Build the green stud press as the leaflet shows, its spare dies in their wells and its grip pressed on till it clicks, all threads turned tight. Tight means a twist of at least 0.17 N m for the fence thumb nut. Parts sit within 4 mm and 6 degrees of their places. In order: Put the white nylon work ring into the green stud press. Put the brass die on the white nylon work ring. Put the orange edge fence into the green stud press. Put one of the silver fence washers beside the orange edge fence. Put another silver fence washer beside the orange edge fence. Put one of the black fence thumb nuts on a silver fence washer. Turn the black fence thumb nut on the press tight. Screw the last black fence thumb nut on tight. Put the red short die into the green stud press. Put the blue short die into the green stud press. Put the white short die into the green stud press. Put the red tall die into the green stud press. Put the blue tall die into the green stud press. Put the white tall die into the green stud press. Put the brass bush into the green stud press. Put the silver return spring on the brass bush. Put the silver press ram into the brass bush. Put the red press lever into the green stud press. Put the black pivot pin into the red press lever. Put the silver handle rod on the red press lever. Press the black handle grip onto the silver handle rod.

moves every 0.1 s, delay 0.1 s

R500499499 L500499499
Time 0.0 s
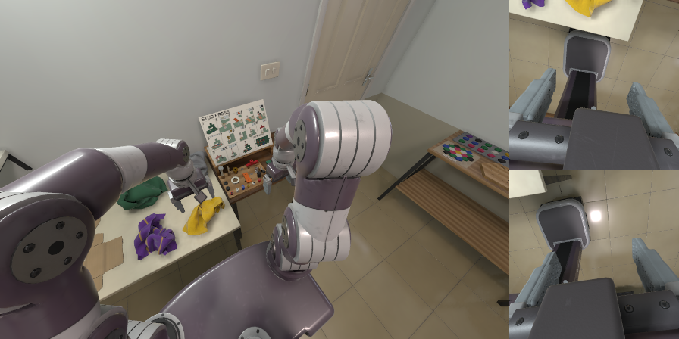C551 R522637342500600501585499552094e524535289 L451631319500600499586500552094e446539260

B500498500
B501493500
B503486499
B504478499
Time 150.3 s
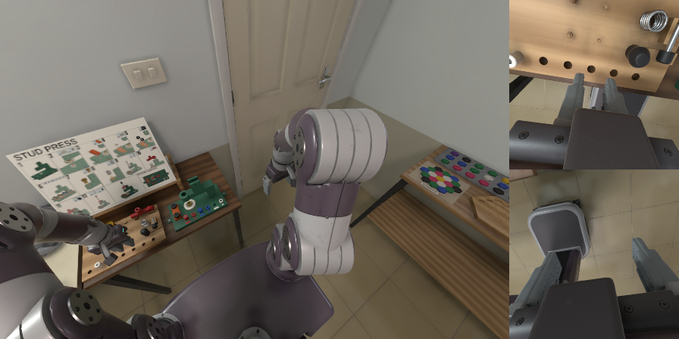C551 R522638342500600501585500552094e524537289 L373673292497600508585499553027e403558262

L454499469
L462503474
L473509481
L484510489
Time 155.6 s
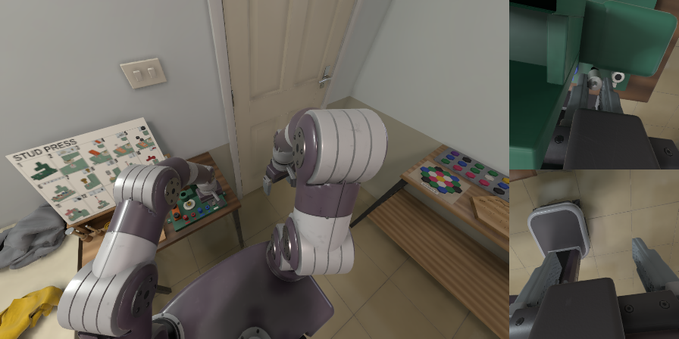C551 R522638342500600501585499552094e524537288 L452677344495600507585500552018e450569293

hold
hold
hold
L499499498
hold
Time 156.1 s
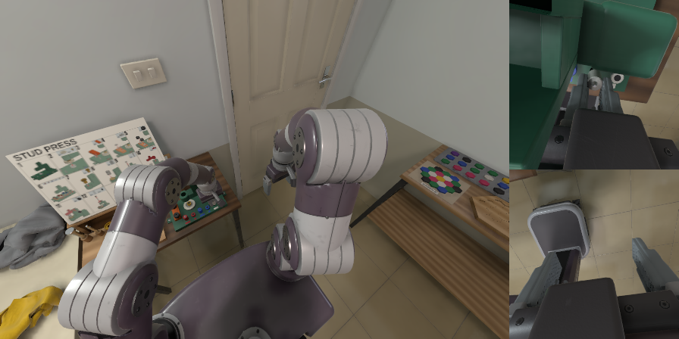C551 R522638342500600501585499552094e524537288 L452678344495600507585500552018e450569293

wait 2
L499500499
L499502499
L499504499
L500504499
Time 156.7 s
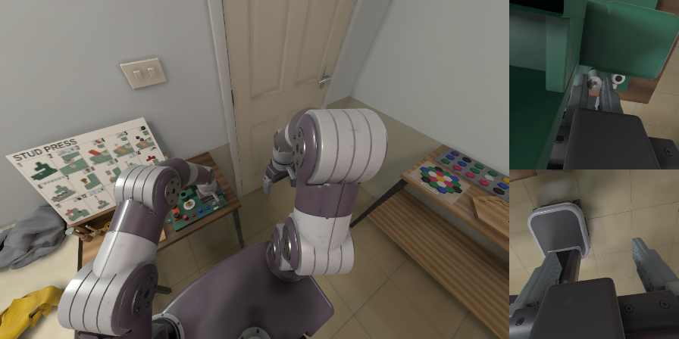C551 R522638342500600501585499552094e524537288 L451678344495600507585500552018e450570293

L500504499
L500504499
L500505498
L499504499
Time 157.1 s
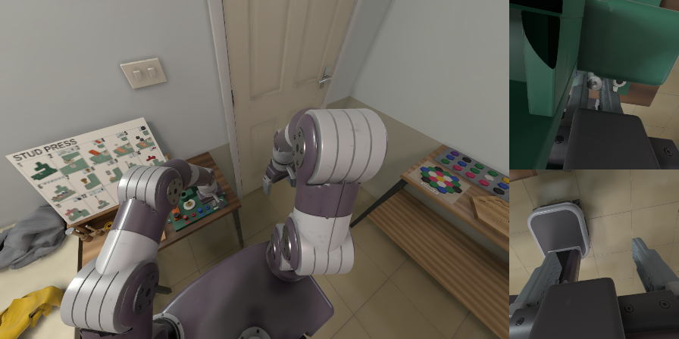C551 R522638342500600501585499552094e524537288 L452681344495600507585500552018e450571294

L499503499
hold
hold
hold
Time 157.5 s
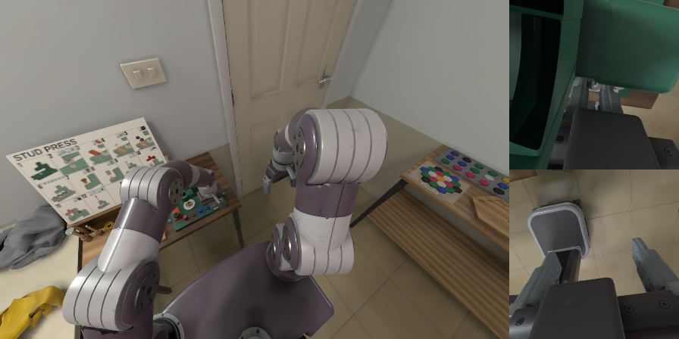C551 R522638342500600501585499552094e524537288 L451682344495600507585500552018e450572295

L500499498500500500510
L500499498500500500506
hold
hold
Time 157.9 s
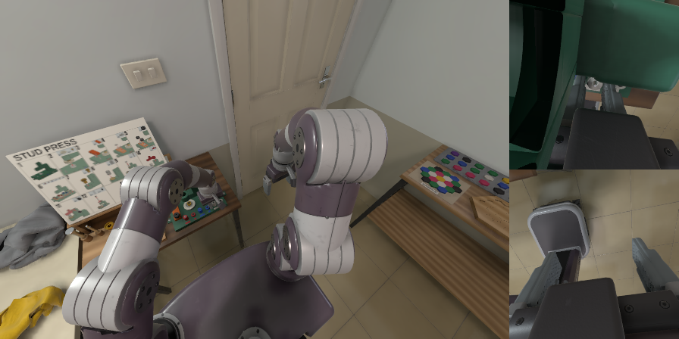C551 R522638342500600501585499552094e524537288 L452682343495600507585500552024e450572294

L499496499
L499489499
L499479499
L497468498
L488463493500499500503
